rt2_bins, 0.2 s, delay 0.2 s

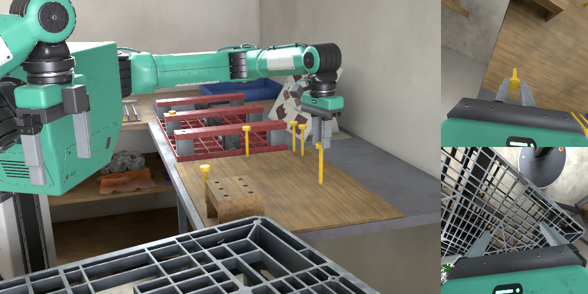R 327 -386 337, 0 0 -100, 0 100 0, 110. L 633 265 188, 0 -1 -100, -71 71 -1, 25. Base. Camera 768 -1018 576, -28 91 -29, 96 29 -4

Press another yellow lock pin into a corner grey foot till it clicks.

0 128 128 128 128 128 128 0 113 163 136 128 128 128 254 128 128 128
